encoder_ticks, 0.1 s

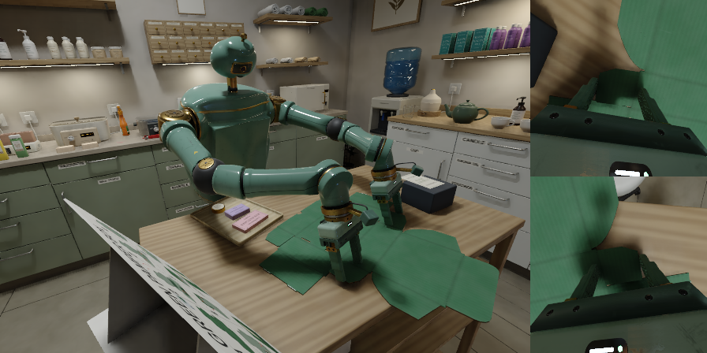R joints 88 16 -70 57 84 -96 -114, 718 -160 22, 31 -4 -95, 1 -100 5, 71. L joints 91 14 -77 57 88 -95 -108, 710 125 24, 31 5 -95, 1 -100 -4, 71. Torso joints 207. Camera 921 -598 444, -68 63 -38, 70 72 -5
3045,2233,1250,2694,3009,953,751,71,3079,2202,1173,2699,3047,970,818,71,207

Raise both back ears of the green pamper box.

3052,2247,1277,2715,3046,950,751,70,3086,2218,1202,2720,3077,975,813,70,208
